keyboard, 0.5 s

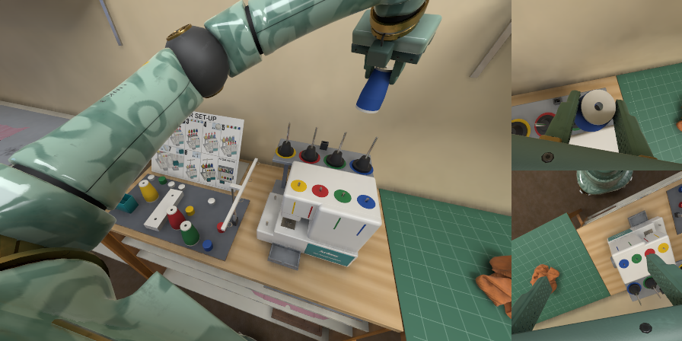R 244 -1 85, 0 100 0, -87 0 49, 110. L 267 142 434, 42 78 47, 74 1 -67, 39. Base. Head 30 45. Camera 643, 0 70 71, 100 0 0

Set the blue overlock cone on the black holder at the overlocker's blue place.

L> d47 f54 s7 e5 x10
